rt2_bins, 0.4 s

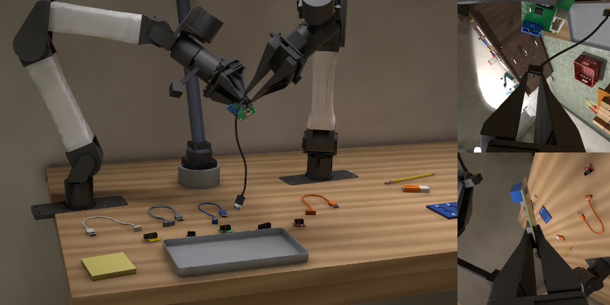R 261 -7 240, 59 62 -52, -44 -29 -85, 9. L 335 -27 276, 12 -81 -57, 58 52 -62, 16. Camera 1472 -577 501, -88 39 -26, 40 92 2

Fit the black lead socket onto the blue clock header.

0 128 128 128 128 128 128 255 121 126 121 139 125 130 235
